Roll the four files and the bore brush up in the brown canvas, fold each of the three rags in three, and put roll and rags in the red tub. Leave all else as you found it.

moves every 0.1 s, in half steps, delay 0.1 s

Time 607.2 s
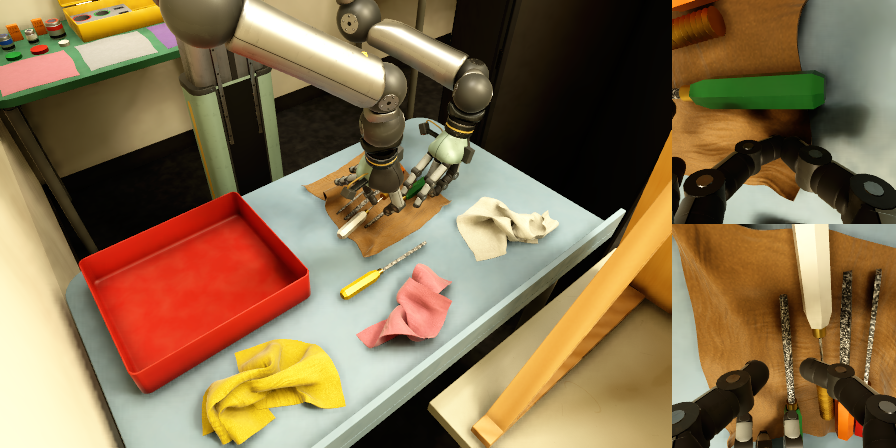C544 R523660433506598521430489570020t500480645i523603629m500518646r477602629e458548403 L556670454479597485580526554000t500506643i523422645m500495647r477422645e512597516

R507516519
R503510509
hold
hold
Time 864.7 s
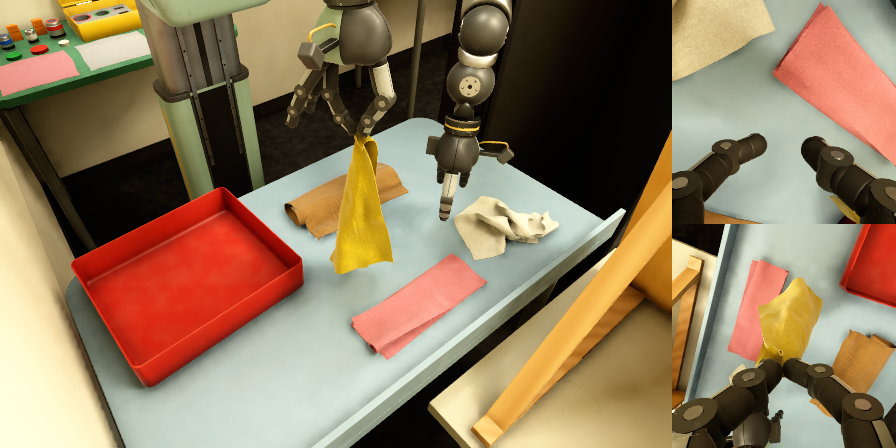C544 R507578382506599492410509543000t500490646i523586641m500507648r477586641e429488393 L550647414491596474473472408023t500521645i523397629m500480647r477397629e570542498

R496498502499470502500 L477486495497472522500
R494498501498468503500 L477484495499472523500t500501500
R494498498498468503500 L477484495498474525500
R496498499497468501500 L477486495498474525500
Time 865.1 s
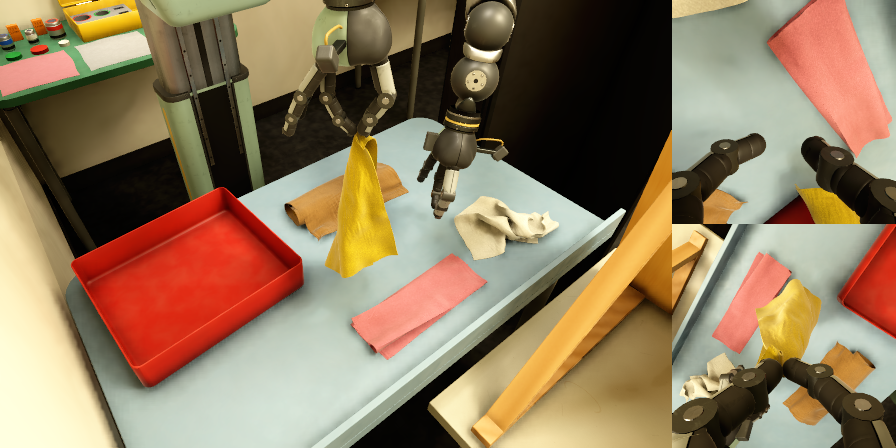C544 R507578382506599492402507521000t500490646i523586641m500507648r477586641e429487394 L546644412480593469498468405024t500521645i523397629m500480647r477397629e571544502

R497498501497468501500 L477486495501474524500e502508508
R496498499498470503500 L477486495502476526500t500501500m500499500
R496500499498470503500e507492512 L477486495501476524500
R497498501499470502500 L479488496502478523500
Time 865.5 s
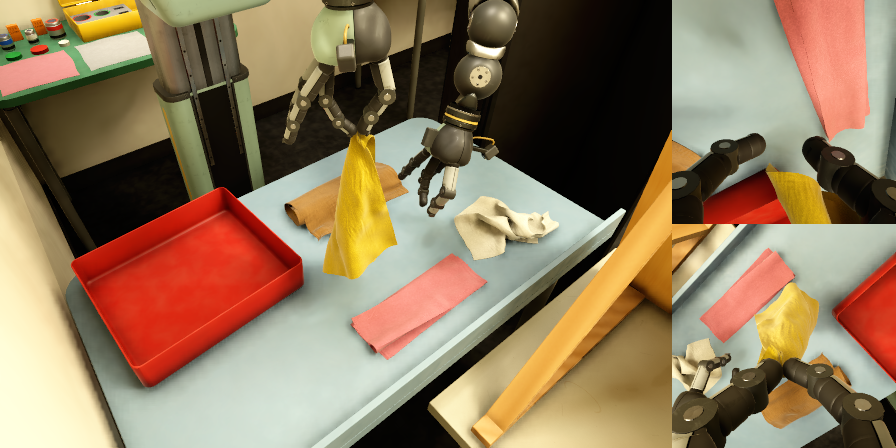C544 R506578382506599491400506497000t500490646i523586641m500507648r477586641e429485395 L541641411470588464523470407025t500522645i523397629m500480647r477397629e572546505

R496498502499470502500 L479486496503480524500
R494498501499472502500 L479488496503480524500t500501500m500499500
R494500501499474502500 L480488494503480521500
R496498499499476502500 L481490497504482519500
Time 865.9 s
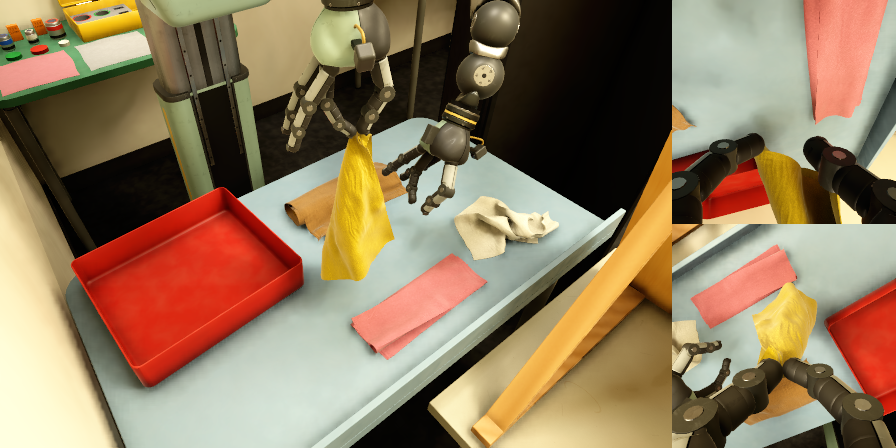C544 R506578382506599492403504474000t500490646i523586641m500507648r477586641e429483396 L537638410461583460542478412027t500523645i523397629m500479647r477397629e572549508

R496498499499478502500 L483488496504484519500
R496498499497480501500 L485492497503488517500t500501500
R496498502497482501500 L487492498502488516500
R497498501499484502500 L487492498503490514500
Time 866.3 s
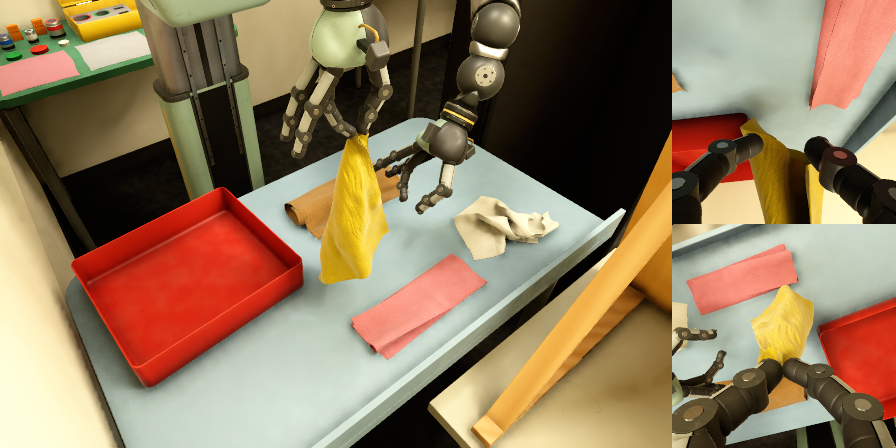C544 R506578381506599492409502458000t500490646i523586641m500507648r477586641e429482397 L534636409454578458555488417028t500524645i523397629m500478647r477397629e572552510

R496498499499488502500 L488492499504492512500
R496498499500490500500 L489494498502494508500m500499500
R496498499500494500500 L494496498501496506500
R494498501500496500500
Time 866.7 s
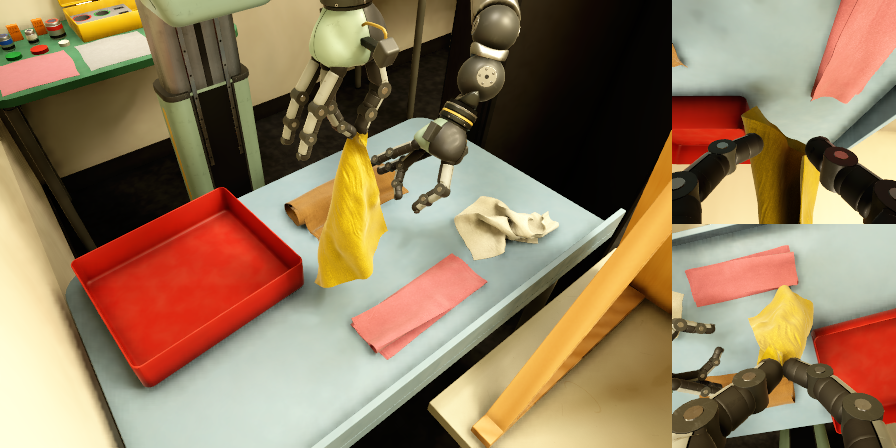C544 R506578381506599492414501449000t500490646i523586641m500507648r477586641e429482398 L532635408450575456561495421029t500524645i523397629m500478647r477397629e572554511

R496498502 L496498499502498501500
hold
hold
hold
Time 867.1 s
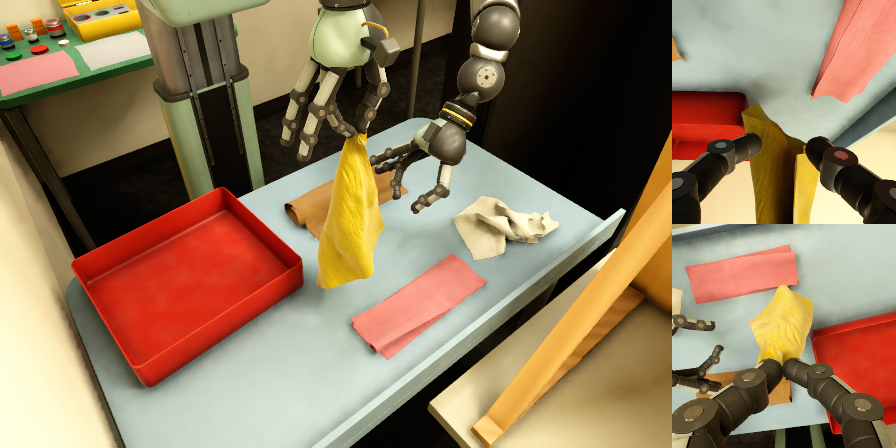C544 R506578381506599492415501448000t500490646i523586641m500507648r477586641e429482398 L531635408450574456563497422029t500524645i523397629m500477647r477397629e571554511

hold
hold
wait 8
Lm500501500
L496496499496498502500
